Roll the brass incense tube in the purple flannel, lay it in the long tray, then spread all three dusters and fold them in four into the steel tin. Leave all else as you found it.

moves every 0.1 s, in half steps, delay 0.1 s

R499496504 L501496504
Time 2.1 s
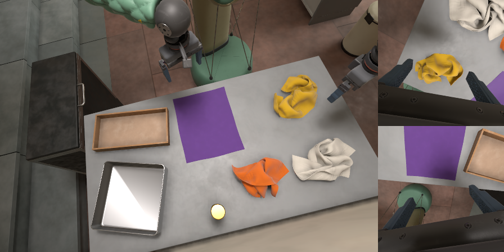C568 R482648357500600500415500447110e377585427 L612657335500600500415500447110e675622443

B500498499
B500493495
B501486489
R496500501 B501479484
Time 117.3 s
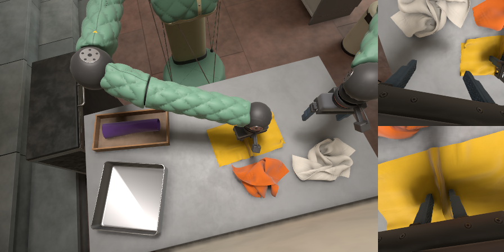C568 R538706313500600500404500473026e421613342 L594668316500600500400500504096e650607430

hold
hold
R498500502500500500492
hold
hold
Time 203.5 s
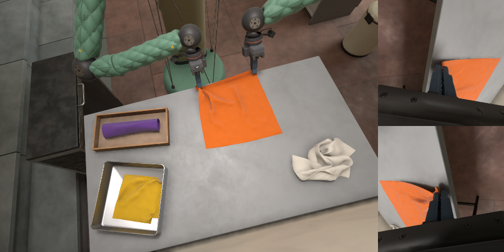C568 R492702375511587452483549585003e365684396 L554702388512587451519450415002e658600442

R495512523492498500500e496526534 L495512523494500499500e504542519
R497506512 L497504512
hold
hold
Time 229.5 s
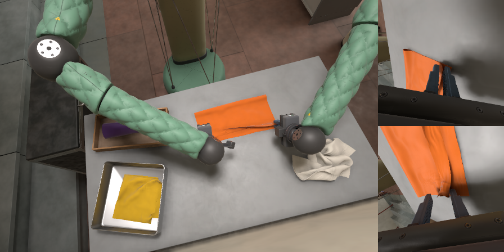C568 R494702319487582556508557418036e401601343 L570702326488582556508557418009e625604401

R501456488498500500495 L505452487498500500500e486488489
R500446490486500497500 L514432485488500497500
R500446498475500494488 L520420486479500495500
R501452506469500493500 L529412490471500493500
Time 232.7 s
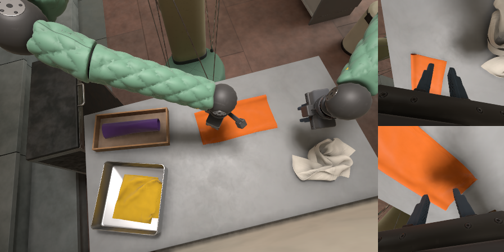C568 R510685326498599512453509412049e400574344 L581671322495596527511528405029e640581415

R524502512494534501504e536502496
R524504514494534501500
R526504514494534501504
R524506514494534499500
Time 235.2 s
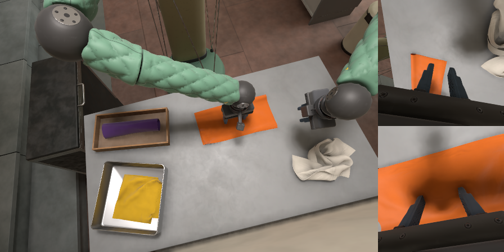C568 R529706333500600500402500478068e423581342 L581671322495596527511528405029e640581415

hold
R497502503500500500494
hold
R497502503500500500490
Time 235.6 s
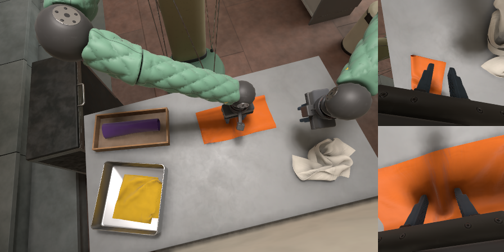C568 R529706333500600500402500478054e423581342 L581671321495596527511528405029e640581415

R497502503500500500490
R498502502500500500495
hold
R498502502500498500490
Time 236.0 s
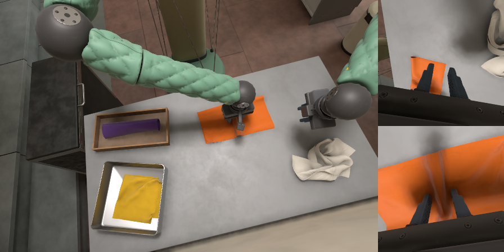C568 R529706333500600500402500478041e423581342 L581671322495596527511528405029e640581415

R498502502500498500490
R497502503500500500503
hold
R495502503500500500494
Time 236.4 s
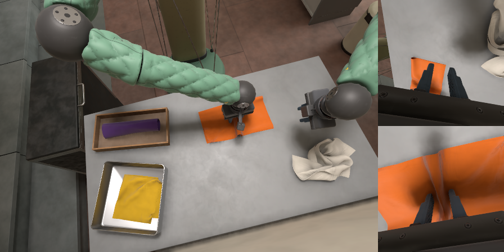C568 R529706333500600500402500478031e423581342 L581671321495596527511528405029e640581415

R495502503500500500490
hold
R498502502500500500503
R498502502500500500493
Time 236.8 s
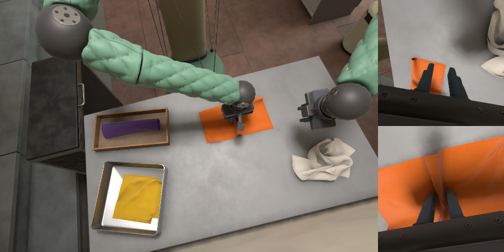C568 R529706333500600500402500478024e423581342 L581671322495596527511528405029e640581415

R497502503500500500490
R497502503500500500490
hold
R498502502500498500493
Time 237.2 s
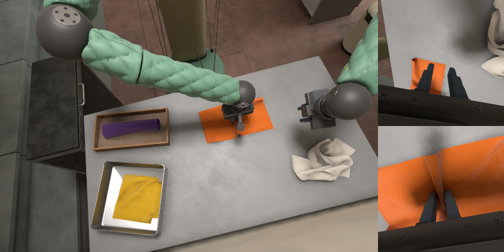C568 R529706333500600500402500478018e423581342 L581671321495596527511528405029e640581415

hold
R498502502500500500500
hold
hold
R497502503500500500494
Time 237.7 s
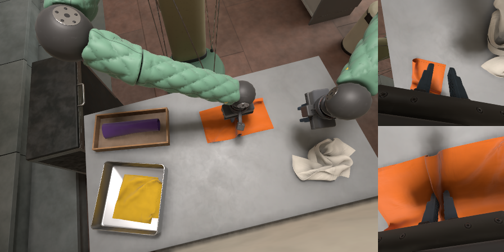C568 R529706333500600500402500478012e423581342 L581671322495596527511528405029e640581415

R497502503500500500494
hold
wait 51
R497486503
R497468503e502494500
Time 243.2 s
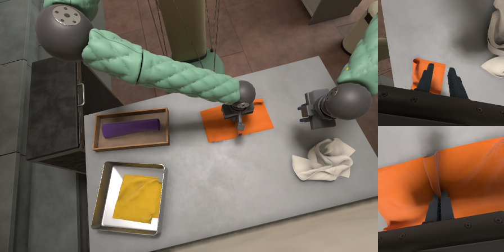C568 R529706333500600500402500478004e423581342 L581671321495596527511528405029e640581415

R498446502e498478502
R498430502e493470503
R498424502e493474503
R498424500e493476503
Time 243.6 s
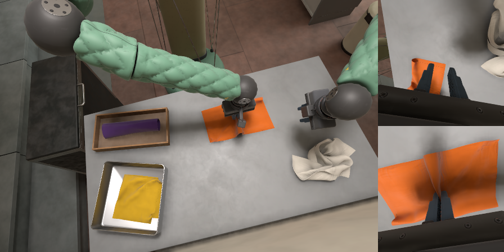C568 R528697333500600500402500478003e421574343 L581671321495596527511528405029e640581415

R497426497e489474504
R497424495e491472504
R495426497e491476504
R493428494500502500500e493476505
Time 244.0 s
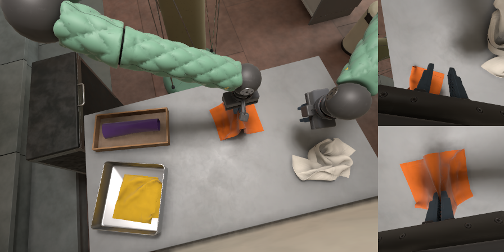C568 R528682332500600500402500478003e417565344 L581671322495596527511528405029e640581415

R489430487500504500500e487478505
R483428476500506500500e485482505
R476434468500506500500e481486504
R473448465500506500500e485492503
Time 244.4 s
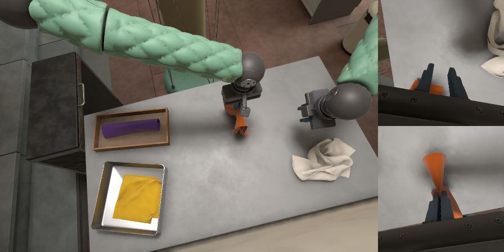C568 R526667329500600500402500481003e412557346 L581671322495596527511528405029e640581415

R470458460500508500500
R467468456500508500500
R462474450500508500500
R459478446500510500500
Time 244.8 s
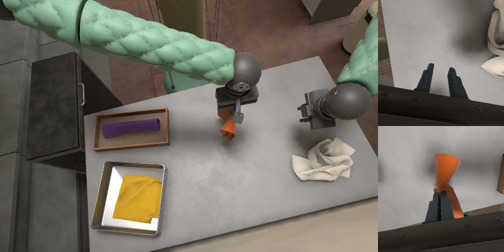C568 R521658320500600500401500486003e406554347 L581671321495596527511528405029e640581415

R456480443500510500500e480512499
R454484442500510500500e484514498
R454490442498508500500e488516497
R454494442498508500500
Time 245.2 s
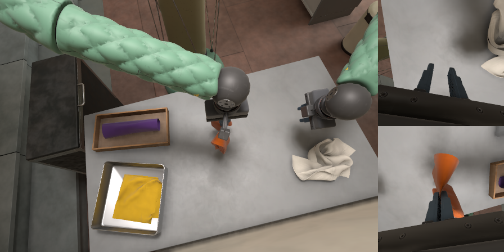C568 R512654308500600501400500493003e400554348 L581671321495596527511528405029e640581415

R455496445500508500500
R455498447500508500500
R455498447500508500500
R455496447500508500500e501522494
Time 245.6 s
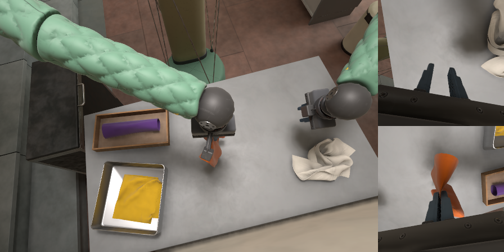C568 R503654296500600500400500499003e394556348 L581671321495596527511528405029e640581416

R455498447498508500500e503518495
R454498449498508502500
R457498453500506502500
R462498459500506500500
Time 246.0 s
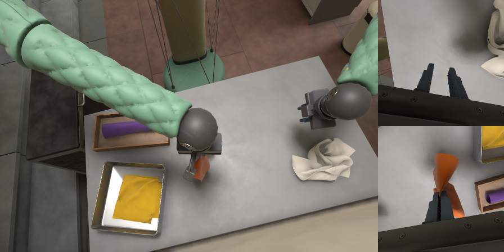C568 R494654285500600500400500504003e391557348 L581671321495596527511528405029e641581416

R472500471
R480500481498502500500
R488496489
R494496499500502500500
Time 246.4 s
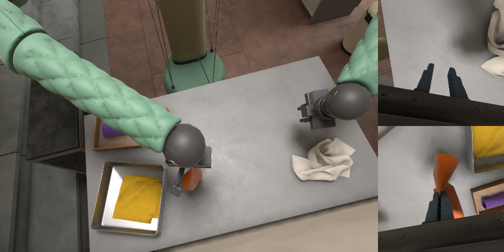C568 R488655277500600500400500507003e389560348 L581671321495596527511528405029e641581416

R498496502
hold
hold
hold
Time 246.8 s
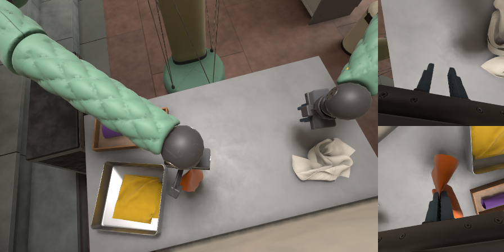C568 R488655277500600500400500508003e389560348 L581671322495596527511528405029e641581416

R498498502
hold
R498498502
hold
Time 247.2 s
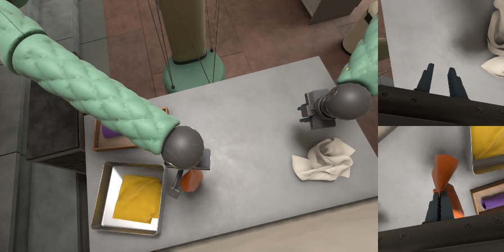C568 R488655277500600500400500508003e389560348 L581671321495596527511528405029e641581416

hold
hold
hold
hold
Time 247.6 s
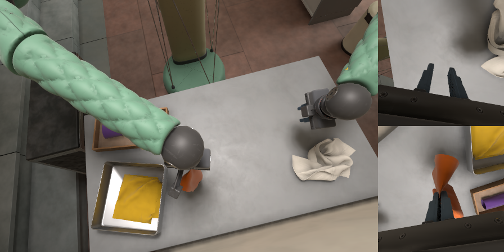C568 R488655277500600500400500508003e389560348 L581671321495596527511528405029e641581416

hold
hold
hold
hold
R491498488
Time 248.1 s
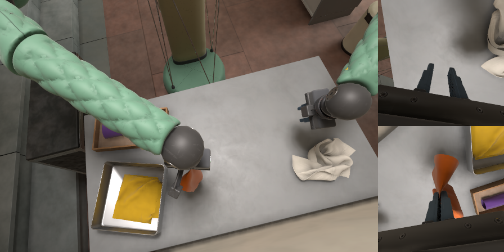C568 R488655277500600500400500508003e389560348 L581671321495596527511528405029e641581416

R481500473
R470502458e523528489
R464504451e525526489
R460506452
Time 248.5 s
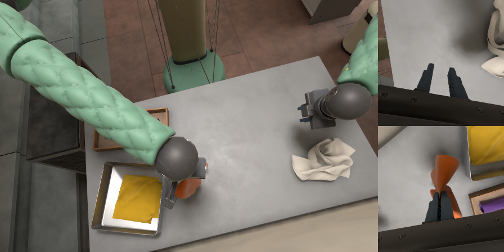C568 R484656270500600500400500508003e389562348 L581671321495596527511528405029e641581416

R458508458
R455510463
R455510471
R450512478
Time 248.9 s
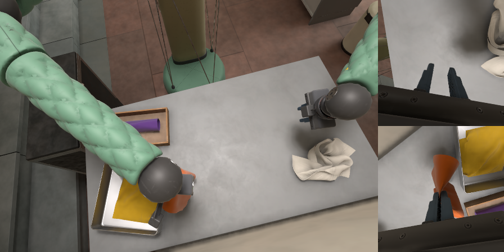C568 R475658261500600501400500508003e388565347 L581671321495596527511528405029e641581416

R449514489e499526496
R446518492e497524497
R444520492e495528497
R444524493e493534496
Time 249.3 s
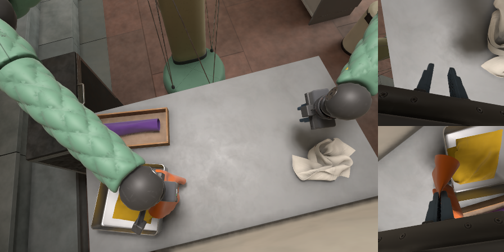C568 R464662257500600500400500508003e383567348 L581671322495596527511528405029e641581416

R446522494e492532498
R444524495e487534501
R447524498498500498500e488534499
R448526505e485532501
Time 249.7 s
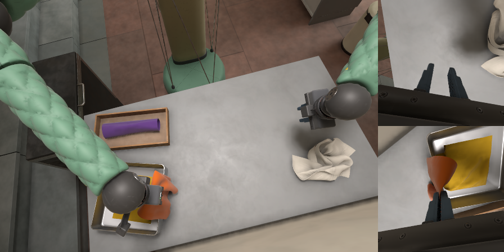C568 R453668256500600500400500508003e377570350 L581671321495596527511528405029e641581416

R449526507499500496500e486534499
R449528509e481534504
R449528509501500496500e485532503
R449528507499500494500
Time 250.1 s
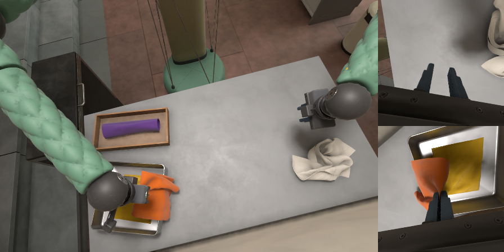C568 R443674257503600500400503508003e368574352 L581671321495596527511528405029e641581416

R452528505500500492500
R454530506500500492500
R454532506500500492500
R454532506498500491500
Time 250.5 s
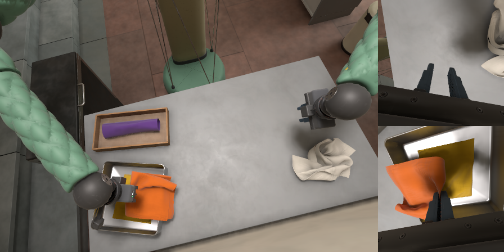C568 R432681258509600500401509508003e360578355 L581671321495596527511528405029e641581416

R457532507498500491500e489534504
R457536507498500491500
R460534505500500492500
R460538505500500492500
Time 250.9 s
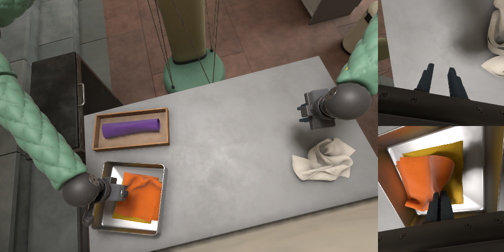C568 R423689258515599499401515507003e353583359 L581671321495596527511528405029e640581416

R462538506500500492500
R466534505499500494500
R472530504499500496500
R480524506
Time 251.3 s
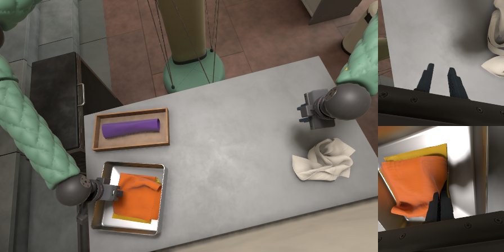C568 R415697259520598499402520507003e348590362 L581671321495596527511528405029e640581416

R487516503
R495506503e524514485
hold
hold
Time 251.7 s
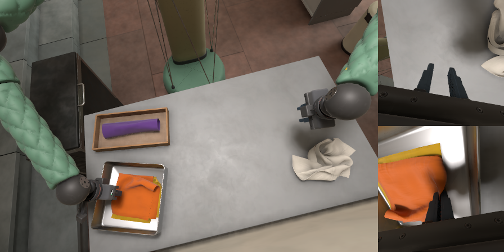C568 R413701259521598499403521507004e347593362 L581671321495596527511528405029e640581416

hold
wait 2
R502494502
R503494503
hold
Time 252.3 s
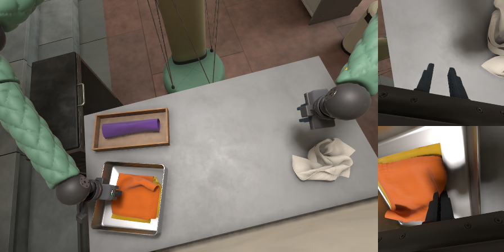C568 R413701259521598499402521507004e347592362 L581671321495596527511528405029e640582416

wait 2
R502494502500500500510
R502494502500500500522
R499492504
R495492503
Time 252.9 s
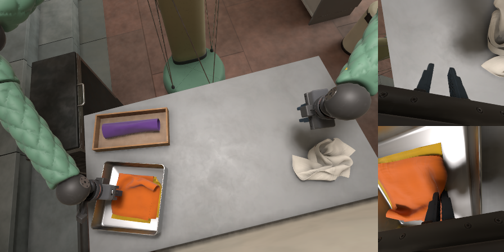C568 R413701259521598499403521507016e347592362 L581671321495596527511528405029e640582416

R493490503499500504500
R491488504500500508500
R487478503501500515500
R485466503502500517500
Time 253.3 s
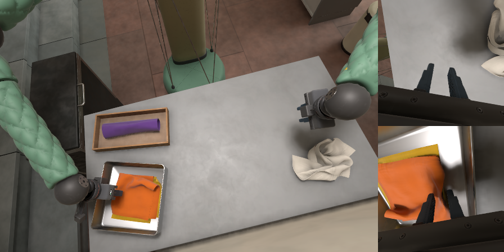C568 R411699259517599499402517507025e346591362 L581671321495596527511528405029e641582416

R493452505502500517500
R505440503500500516500e535468479
R522432501500500516500e544462477
R539424499501500515495e551468473
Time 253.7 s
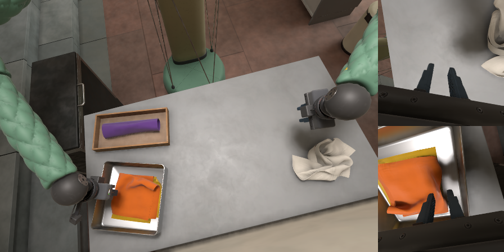C568 R411689259505600500400505508025e348584362 L581671321495596527511528405029e641582416

R556430498e553476473
R564440498501500504490
R564458498
R554472498500500500500
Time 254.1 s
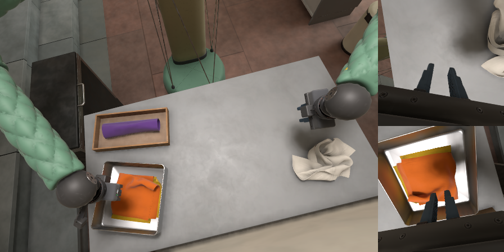C568 R422676259500600500400500508015e355575358 L581671321495596527511528405029e640581415

R531486501
hold
hold
R500496502
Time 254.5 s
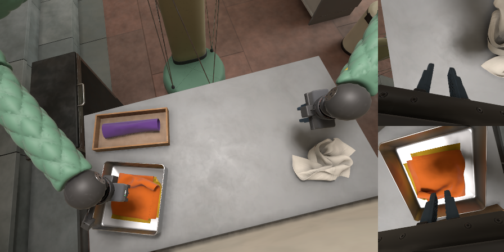C568 R428674258500600500400500508015e358574357 L581671321495596527511528405029e640581415

R502496502
R504496501500492500500
R506498501500484500500
R508498500500476500500e530514484
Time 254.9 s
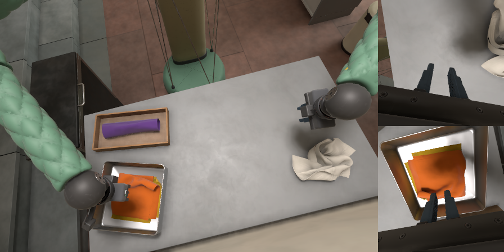C568 R428674258500600500400500504015e359574357 L581671321495596527511528405029e640581416

R510498500500470500500
R513498499498466500500
R512502501500466500500
R510502500500466500500
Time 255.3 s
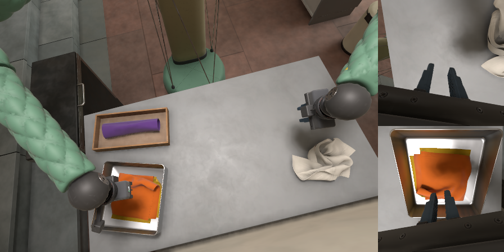C568 R430675257500600500402500482015e360575356 L581671321495596527511528405029e640581416

R510502500500464500500
R510504500500464500500e532516485
R512504501500466500500e535516483
R513502499498468500500
